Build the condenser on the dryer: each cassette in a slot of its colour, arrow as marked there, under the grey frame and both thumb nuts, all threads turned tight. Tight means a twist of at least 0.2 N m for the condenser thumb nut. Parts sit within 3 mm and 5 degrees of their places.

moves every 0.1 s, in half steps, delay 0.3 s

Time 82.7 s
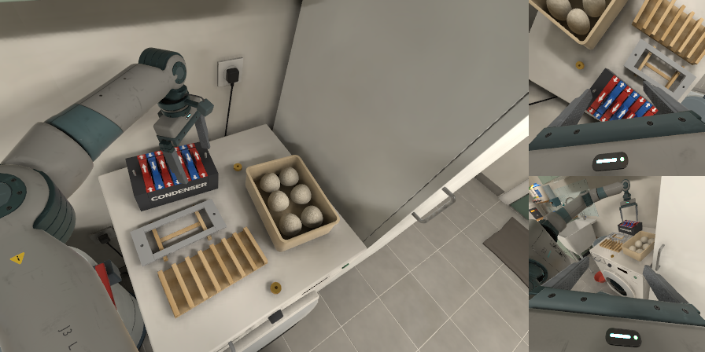C552 R639590286412544519536534587128e724631233 L472643364518598494467500406122e435580287

L501496467492550491500
L499496466492550491500
L499498466491550492500e519504518
L499498466491550492500e519500515
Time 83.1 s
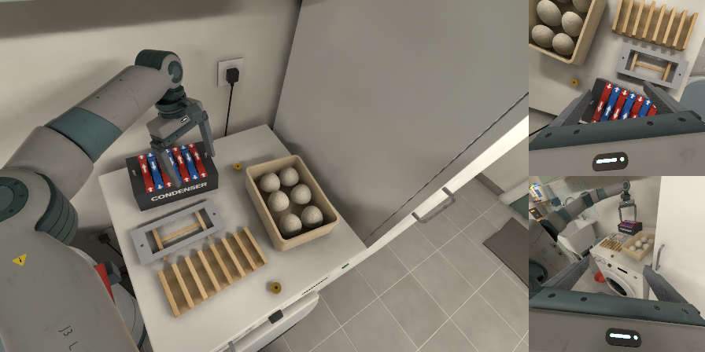C552 R639590287412544519536534587128e724631233 L473643359521597485442500418122e435582287

L498498465491550492500
L498496465491550492500
L498496465489550494500
L497496466488550496500
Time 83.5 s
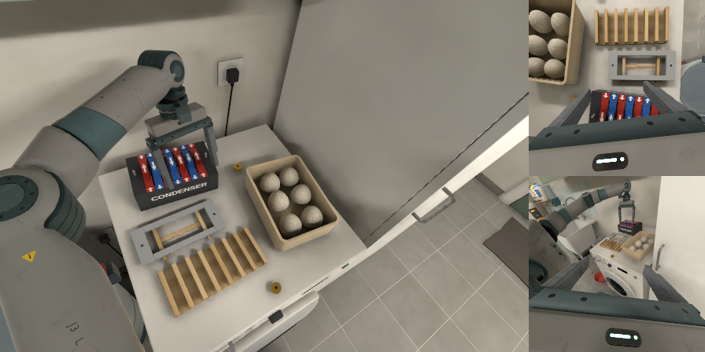C552 R639590286412544519536534587128e724631233 L473643354520594474420500440122e437582289

L497498466488550496500e525490520
L495498468487550497500e529472518
L494496467487550497500e530458517
L494496467488550498500e530456517
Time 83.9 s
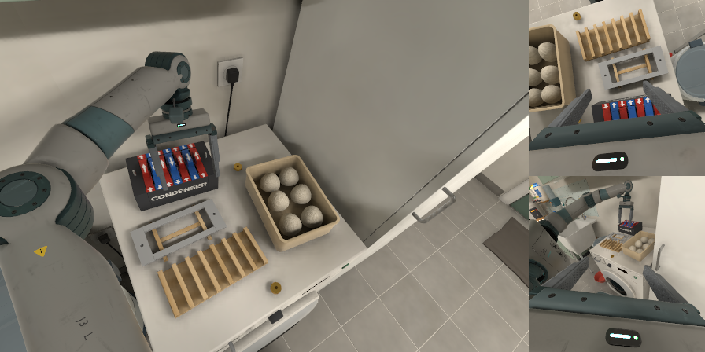C552 R639590286412544519536534587128e724631233 L472643348514592464406500465122e440582291

L492496468488548498500e531452515
L492496468487548500500e530460511
L491496470489550501500e526474513
L491496470487550503500e521484509
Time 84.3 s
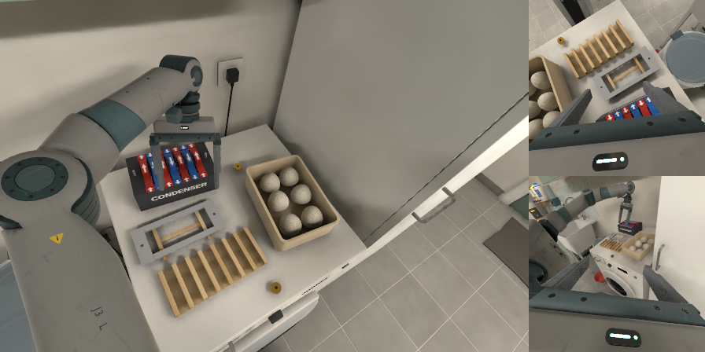C552 R639590286412544519536534587128e724631233 L472643344506589456401500488122e443577293

L491500470487550503500e524480512
L491506470487550503500e522480510
L490514471489550504500e521486512
L490524471488550506500e515496507
